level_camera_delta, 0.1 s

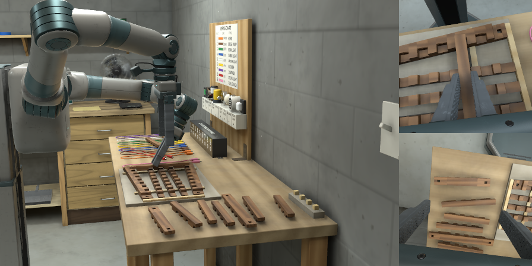R -102 286 1414, 0 100 0, -21 0 98, 128. L -182 489 1908, -49 86 -11, -21 1 98, 21. Base. Camera 550, 0 19 98, 100 1 0

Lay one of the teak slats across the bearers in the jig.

R500500500500500500500 L500507500500500500479 B500500500
